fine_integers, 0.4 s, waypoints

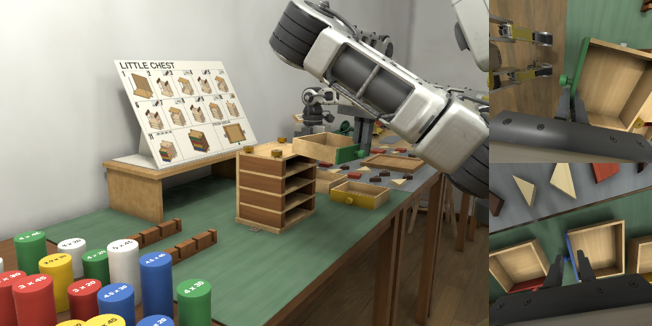R 609 -362 75, 0 0 -100, -100 2 0, 26. L 311 -19 203, 6 0 -100, 99 -14 6, 5. Base. Camera -13 825 383, 59 -77 -23, -80 -60 0
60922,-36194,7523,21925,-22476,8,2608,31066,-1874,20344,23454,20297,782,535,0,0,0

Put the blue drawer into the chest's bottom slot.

60921,-36204,7522,21924,-22473,-1,2608,32163,-3985,15614,22310,21394,793,26,0,0,0
